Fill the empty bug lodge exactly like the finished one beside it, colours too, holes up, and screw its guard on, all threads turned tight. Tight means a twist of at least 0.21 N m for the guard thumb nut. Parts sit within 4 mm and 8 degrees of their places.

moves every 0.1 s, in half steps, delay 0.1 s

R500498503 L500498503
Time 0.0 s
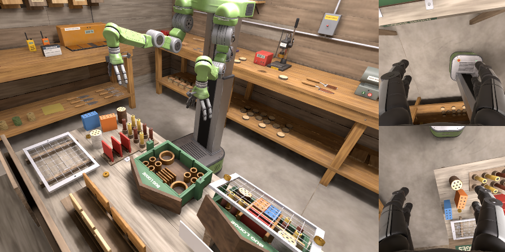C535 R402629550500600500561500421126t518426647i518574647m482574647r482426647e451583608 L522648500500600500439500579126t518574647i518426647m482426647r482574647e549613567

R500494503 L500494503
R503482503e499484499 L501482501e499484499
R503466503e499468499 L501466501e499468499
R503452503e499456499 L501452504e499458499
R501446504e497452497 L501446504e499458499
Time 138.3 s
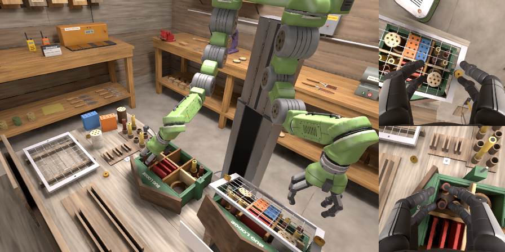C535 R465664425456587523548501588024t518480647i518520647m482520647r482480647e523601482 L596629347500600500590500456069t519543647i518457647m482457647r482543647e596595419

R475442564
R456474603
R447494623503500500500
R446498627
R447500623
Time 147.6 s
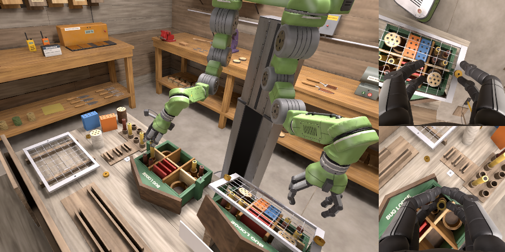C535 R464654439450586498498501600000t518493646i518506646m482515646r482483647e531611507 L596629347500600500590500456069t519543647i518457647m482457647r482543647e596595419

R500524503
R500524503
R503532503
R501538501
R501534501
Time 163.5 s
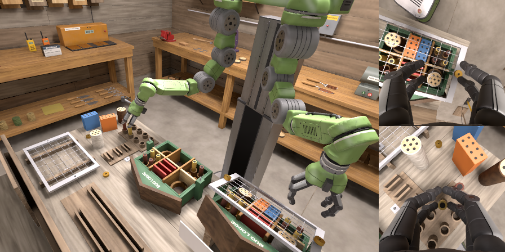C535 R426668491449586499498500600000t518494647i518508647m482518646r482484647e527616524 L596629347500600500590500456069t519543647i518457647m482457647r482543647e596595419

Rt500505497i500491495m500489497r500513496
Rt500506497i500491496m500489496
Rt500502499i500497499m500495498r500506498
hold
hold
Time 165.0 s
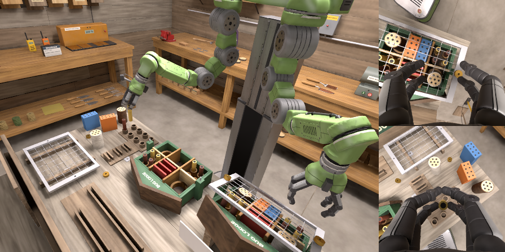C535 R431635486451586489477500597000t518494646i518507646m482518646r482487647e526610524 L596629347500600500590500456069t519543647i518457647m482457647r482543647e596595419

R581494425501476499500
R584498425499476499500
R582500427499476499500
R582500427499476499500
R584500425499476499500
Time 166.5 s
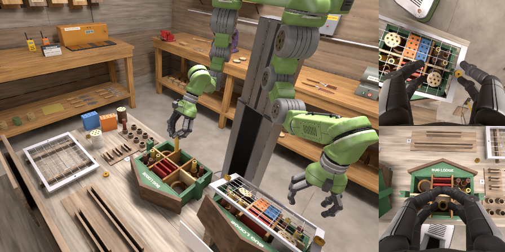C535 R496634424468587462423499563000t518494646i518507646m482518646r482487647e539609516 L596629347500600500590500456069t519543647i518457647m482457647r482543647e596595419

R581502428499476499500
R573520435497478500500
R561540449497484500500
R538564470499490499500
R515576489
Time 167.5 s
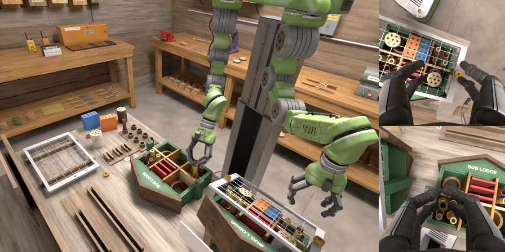C535 R516652406477587456412500548000t518494646i518507646m482518646r482487647e541612509 L596629347500600500590500456069t519543647i518457647m482457647r482543647e596595419

R500498503
hold
hold
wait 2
R498498504
hold
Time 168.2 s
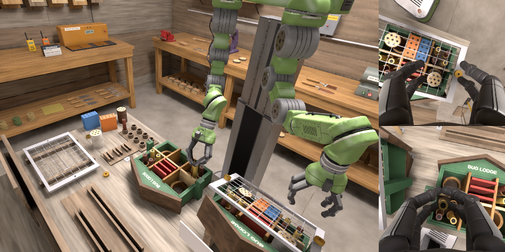C535 R516652406477587456412500548000t518494646i518507646m482518646r482487647e541612509 L596629347500600500590500456069t519543647i518457647m482457647r482543647e596595419

hold
hold
R503508503501500501500
R503518503
R503522503503500500500
R501522501
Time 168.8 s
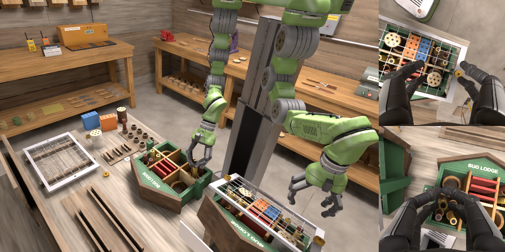C535 R516655406476587457412499548000t518494646i518507646m482518646r482487647e541612509 L596629347500600500590500456069t519543647i518457647m482457647r482543647e596595419

R501522501
R501524501
R500532503
R501542504
R501536504
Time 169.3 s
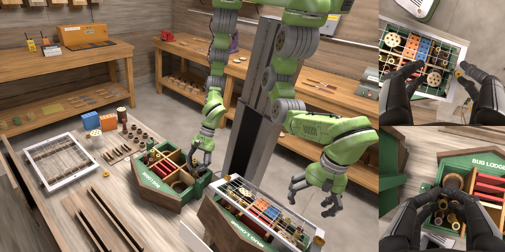C535 R516663406476588458412499548000t518494646i518507646m482518646r482487647e541613509 L596629347500600500590500456069t519543647i518457647m482457647r482543647e596595419

R500522503
R501508501500500500500
hold
hold
hold
Rt500501500i500498499m500495499r500505498
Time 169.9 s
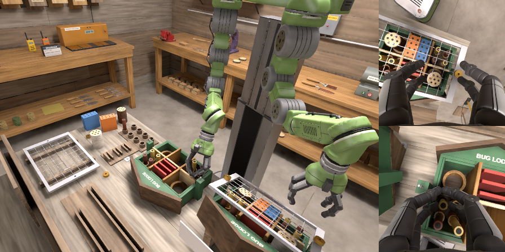C535 R516667406476588458412499548000t518494646i518507646m482518646r482487647e541614509 L596629347500600500590500456069t519543647i518457647m482457647r482543647e596595419

Rt500495500i500504500m500498499r500500499
Rt500489501i500511501m500501500r500495500
R500500503t500487501i500513501m500502500r500494500
Rr500494500
Rt500496500i500505500r500497500
hold
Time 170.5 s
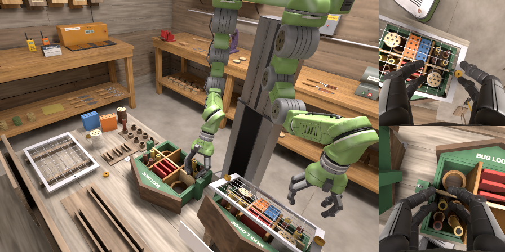C535 R516667406476588458412499548023t518480647i518519647m482520647r482480647e541614509 L596629347500600500590500456069t519543647i518457647m482457647r482543647e596595419

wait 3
R500490503
R500478503
R497454506500504500500
R493428510500512500500
R471430530500520500500t500499500i500501500r500499500
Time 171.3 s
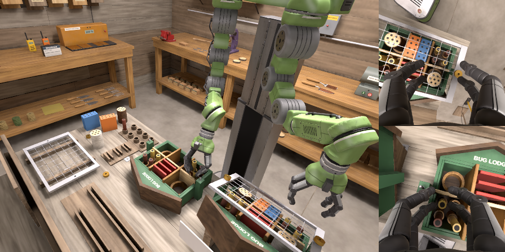C535 R516662406476588459413499549025t518480647i518520647m482520647r482480647e541614509 L596629347500600500590500456069t519543647i518457647m482457647r482543647e596595419

R437460561500524500500
R413486583500528500500
R403496592499528501500
R403498592500528503500
R404500591501528501500
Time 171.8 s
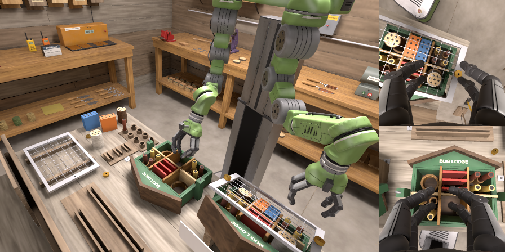C535 R499653422468587464425500566026t518479647i518521647m482520647r482479647e540614518 L596629347500600500590500456069t519543647i518457647m482457647r482543647e596594419

R403500592501530501500
R403500592501530501500
R404500591500530503500
R403500592500528503500
R404500594501528501500
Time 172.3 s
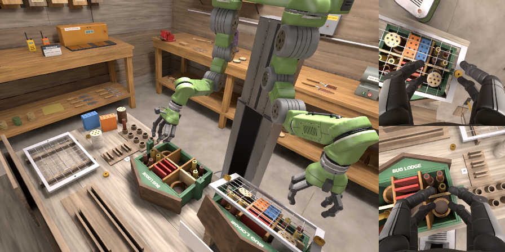C535 R473653446459587473445500583026t518479647i518521647m482520647r482479647e540614526 L596629347500600500590500456069t519543647i518457647m482457647r482543647e596595419

R403500595501528501500
R403500592500528503500
R404500591500530503500
R404498591501530501500
R404500594501528501500
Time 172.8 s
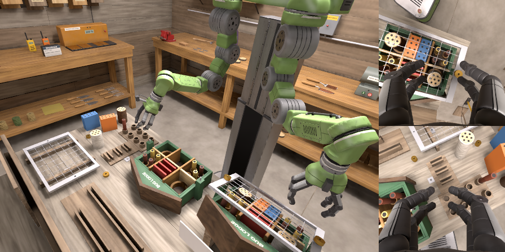C535 R447653470453587484467500594026t518479647i518521647m482520647r482479647e537614526 L596629347500600500590500456069t519543647i518457647m482457647r482543647e596595419

R404500594500528503500
R403500592500530503500
R412508584501526501500
R425524572501520501500
R451536550501514501500
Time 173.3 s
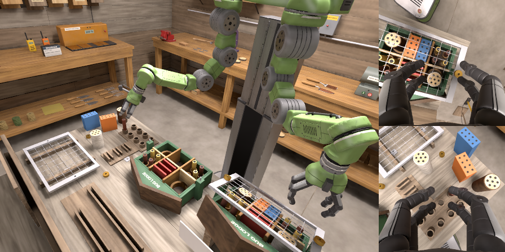C535 R422653494451587496492500600026t518479647i518521647m482520647r482479647e524613524 L596629347500600500590500456069t519543647i518457647m482457647r482543647e596595419

R476536525
R494526508
R500510503
hold
R501500501
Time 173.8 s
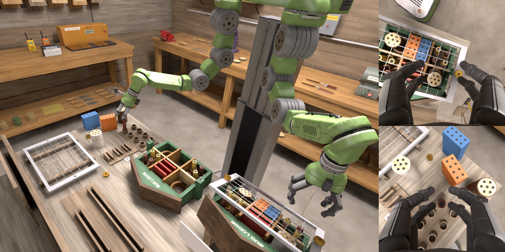C535 R416661501450587499498499600026t518479647i518521647m482520647r482479647e520613524 L596629347500600500590500456069t519543647i518457647m482457647r482543647e596595419

hold
hold
hold
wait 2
R503498500
hold
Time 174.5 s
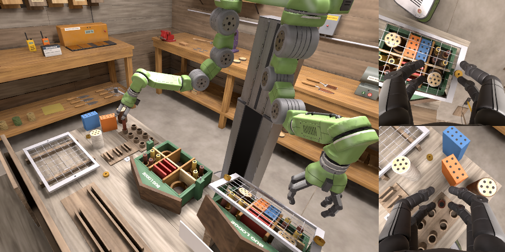C535 R416661501450587500498499600026t518479647i518521647m482520647r482479647e520613524 L596629347500600500590500456069t519543647i518457647m482457647r482543647e596595419

R501500501
hold
hold
R501512501
R501526501497500500500
R501532501
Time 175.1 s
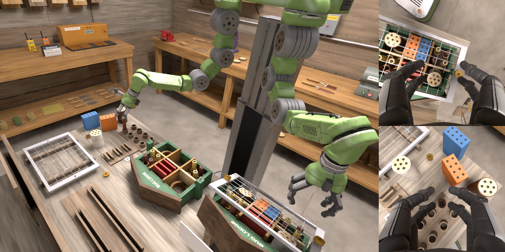C535 R416662500450586500498499600026t518479647i518521647m482520647r482479647e520613524 L596629347500600500590500456069t519543647i518457647m482457647r482543647e596595419

R500528503
R500518503
hold
hold
Rt500503500i500497500m500497500r500503500
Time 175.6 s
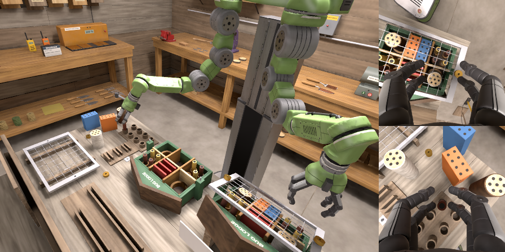C535 R416668501450587499498500600026t518479647i518521647m482520647r482479647e521614525 L596629347500600500590500456069t519543647i518457647m482457647r482543647e596595419

Rt500506500i500495500m500495500r500505500
Ri500495500m500495500r500505500
Rt500506500i500495500m500495500r500505500
Rt500506500i500495500m500495500r500502500
Rt500506500i500495500m500500499r500500499
Rt500506500i500494500
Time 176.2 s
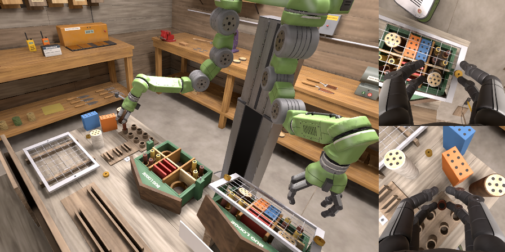C535 R416668501450587499498500600011t518487647i518515647m482516647r482483647e521614525 L596629347500600500590500456069t519543647i518457647m482457647r482543647e596595419

R501500501t500506500i500494500
Rt500505500i500494500
Rt500501499i500497499
Rt500503498i500495497m500495499r500505499
hold
hold
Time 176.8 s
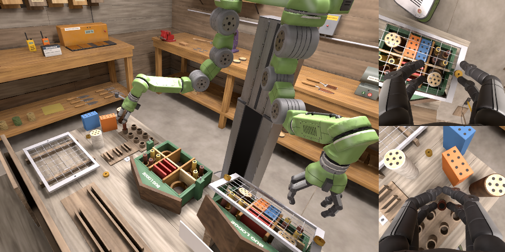C535 R416668500450587499498500600000t518494646i518507646m482516646r482483646e521614525 L596629347500600500590500456069t519543647i518457647m482457647r482543647e596595419

R501486501
R501468501
R501444501
R501426501
R501406501
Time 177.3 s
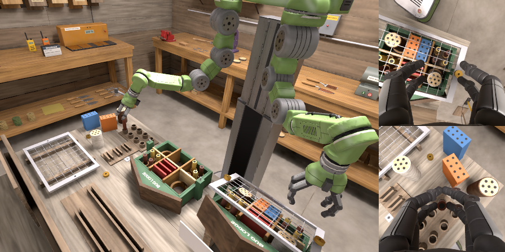C535 R416659500450586498498501600000t518495646i518507646m482516646r482483646e521613525 L596629347500600500590500456069t519543647i518457647m482457647r482543647e596595419

R503396497
R518400484
R538414468501500499500
R560446447
R576478432
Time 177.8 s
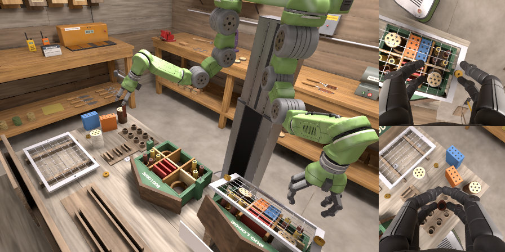C535 R421635495449586499498500600000t518495646i518507646m482516646r482483646e519608523 L596629348500600500590500456069t519543647i518457647m482457647r482543647e596595419

R582494424
R582498424
R584502425
R582502427
R581500425
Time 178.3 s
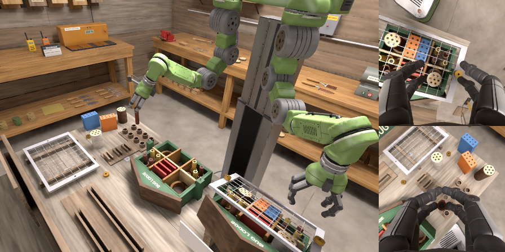C535 R443634475450586499498500600000t518495646i518507646m482516646r482483646e529609521 L596629347500600500590500456069t519543647i518457647m482457647r482543647e596595419

R581500425
R582500427
R582500427t500502499
R581500425
R581500425i500497499
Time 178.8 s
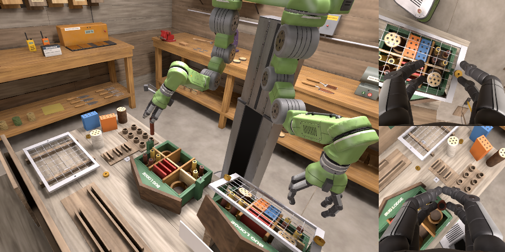C535 R464634455449586499498499600000t518494646i518507646m482516646r482483646e534608517 L596629347500600500590500456069t519543647i518457647m482457647r482543647e596595419

R582500427
R582498427
R582498427
R582498427
R581498428
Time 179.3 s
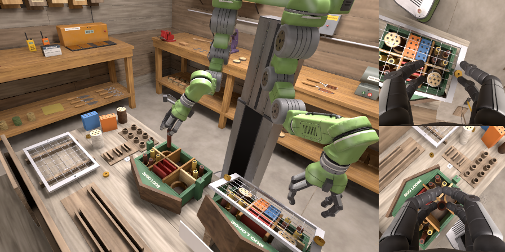C535 R486634434450586499498499600000t518494646i518508646m482516646r482483646e536606506 L596629347500600500590500456069t519543647i518457647m482457647r482543647e596595419

R579502429t500503499i500496499
R573520435
R562540446
R537562469i500496498
R515576489
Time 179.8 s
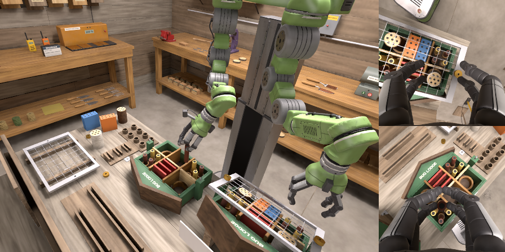C535 R505640416450586500498499600000t518495646i518508647m482516646r482483646e541602493 L597629347500600500590500456069t519543647i518457647m482457647r482543647e596595419

R501566501t500502499
R498544504
R498520504
hold
R500498503
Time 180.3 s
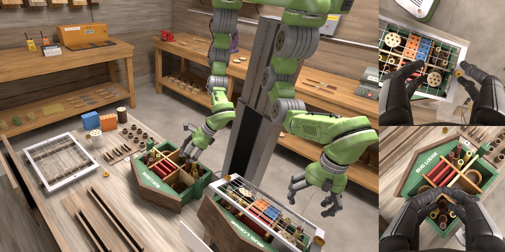C535 R505652416450587499498500600000t518494646i518507646m482516646r482483646e542606493 L596629347500600500590500456069t519543647i518457647m482457647r482543647e596595419

hold
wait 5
R500498503
hold
hold
R503508506
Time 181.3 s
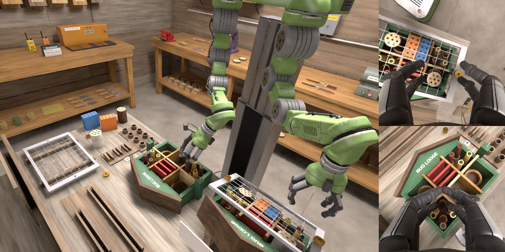C535 R505652416450587499498500600000t518494646i518507646m482516646r482483646e542607493 L596629347500600500590500456069t519543647i518457647m482457647r482543647e596595419

R507518507499500501500i500497499
R507522507
R505522506
R503524503
R501526501
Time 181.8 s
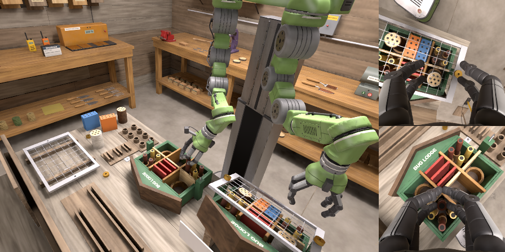C535 R506657416449586499498500600000t518494646i518508646m482516646r482483646e542608494 L596629347500600500590500456069t519543647i518457647m482457647r482543647e596595419

R501534501
R503540503
R501534504
R501522504
R500510503
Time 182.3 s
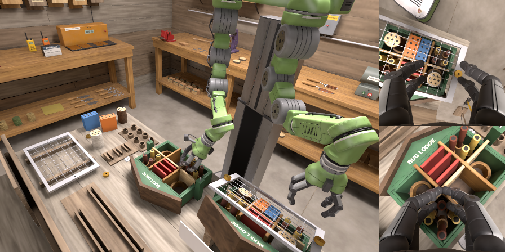C535 R506666416449586499498500600000t518494646i518508646m482516646r482483646e542610494 L596629347500600500590500456069t519543647i518457647m482457647r482543647e596595419

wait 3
Rt500501499i500498499m500497499r500503499
Rt500494500i500504500m500500499r500501500
Rt500487500i500511500m500503500r500498500
Rt500487500i500512500m500504500r500497500
Rm500504500r500496500
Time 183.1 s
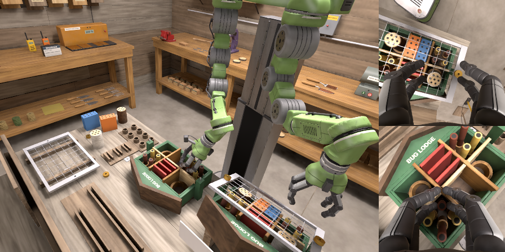C535 R506667416450586499498500600007t518488646i518511646m482517646r482483647e542610495 L596629347500600500590500456069t519543647i518457647m482457647r482543647e596595419

Rm500502500r500498500
hold
hold
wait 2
R500492503
R500478503
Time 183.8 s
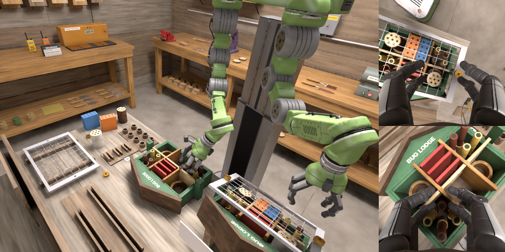C535 R506667416450586499498500600024t518480646i518520646m482520646r482480647e542610495 L596629347500600500590500456069t519543647i518457647m482457647r482543647e596595419

R495456507499502499500
R487434518500506494500
R466440543500512492500t500493500i500506500m500507500r500494500
R436468575500516489500t500488500i500512500m500512500r500488500
R418492597499516487500t500484500i500517500m500516500r500483500
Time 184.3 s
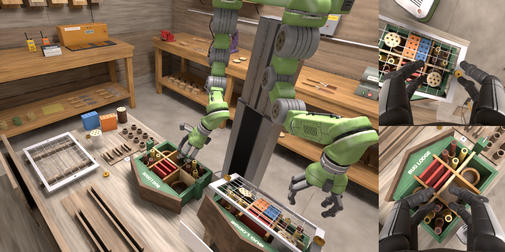C535 R501655422454589501503501600031t518476646i518523646m482523646r482477647e541609497 L597630347500600500590500456069t519543647i518457647m482457647r482543647e596594419

R413498603499516487500m500513500
R413498603500516489500
R413498603500518489500
R414498601499518487500
R414498601499516487500
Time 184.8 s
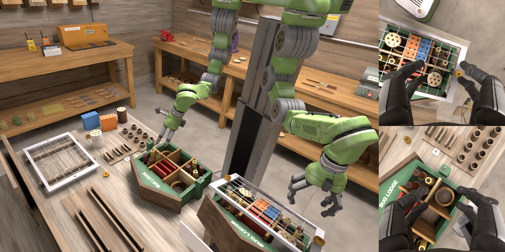C535 R478655449465594505518501598059t518463646i518538646m482538646r482462647e535611512 L596629347500600500590500456069t519543647i518457647m482457647r482543647e596594419

R414500601499516490500
R413500603499516490500
R413498603498516489500
R413498603498516489500
R414498601496516490500
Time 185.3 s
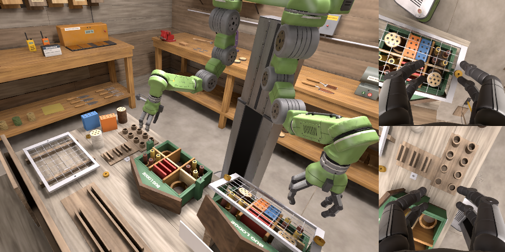C535 R455655476478597507532501595059t518463646i518538646m482538646r482462647e529611519 L596629347500600500590500456069t519543647i518457647m482457647r482543647e596595419

R414498601496516490500
R414498601496516490500
R413498603496516490500
R413500603496516490500
R413498603495516491500
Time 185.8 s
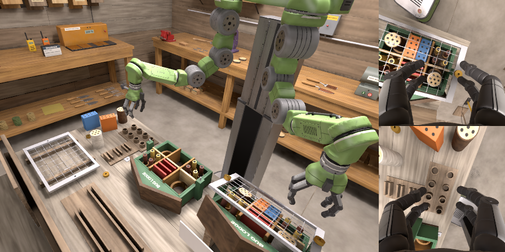C535 R433655502489599505546500589059t518463646i518538646m482538646r482462647e514607521 L596629347500600500590500456069t519543647i518457647m482457647r482543647e596595419

R415498603495516491500
R415498603493516490500
R424512592495514491500
R439536573496510496500
R460548548499506499500
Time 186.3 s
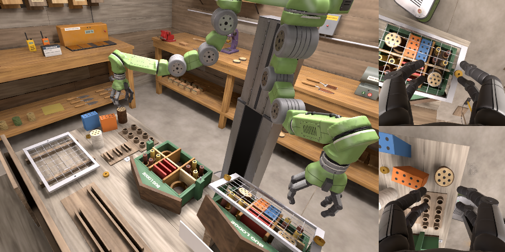C535 R411657528500600500558500582059t518463646i518538646m482538646r482462647e490597530 L596629348500600500590500456069t519543647i518457647m482457647r482543647e596595419

R484542521
R497526503
R503512497
hold
hold
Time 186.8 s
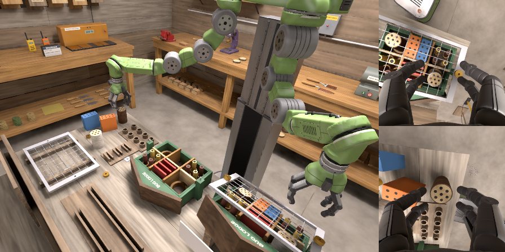C535 R407665532500600500559500581059t518463646i518538646m482538646r482462647e484594532 L596629348500600500590500456069t519543647i518457647m482457647r482543647e596595419

hold
hold
hold
hold
R504498499
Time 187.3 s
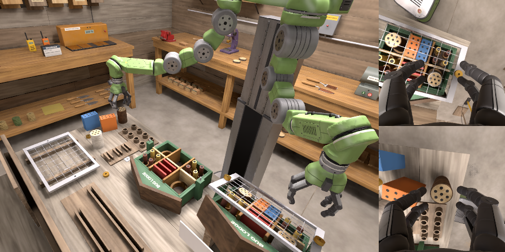C535 R407665532500600500559500581059t518463646i518538646m482538646r482462647e484595532 L596629348500600500590500456069t519543647i518457647m482457647r482543647e596595419

hold
hold
hold
R501512499
R501526499
